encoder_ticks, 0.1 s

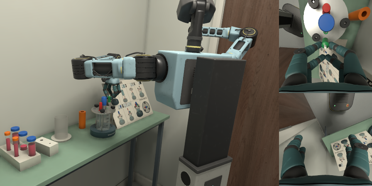R joints -2 125 24 116 -50 91 124, 367 -301 411, 0 0 -100, 0 100 0, 112, tips 19 -66 131, 19 66 131, -19 66 131, -19 -66 131. L joints 80 47 -80 103 -96 95 82, 476 187 211, 0 0 -100, 89 46 0, 12, tips 19 14 131, 19 -15 131, -19 -7 128, -19 6 128. Torso joints 773. Base. Camera -627 680 546, 82 -51 -24, -51 -86 8
2031,3468,2316,3366,1482,3087,3463,112,19,-66,131,19,66,131,-19,66,131,-19,-66,131,2960,2583,1143,3216,955,3124,2984,12,19,14,131,19,-15,131,-19,-7,128,-19,6,128,773,0,0,2048

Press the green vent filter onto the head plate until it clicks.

2030,3469,2316,3366,1482,3087,3463,112,19,-66,131,19,66,131,-19,66,131,-19,-66,131,2948,2585,1136,3215,942,3109,2982,0,19,7,129,19,-3,127,-19,-6,128,-19,5,128,773,0,0,2048
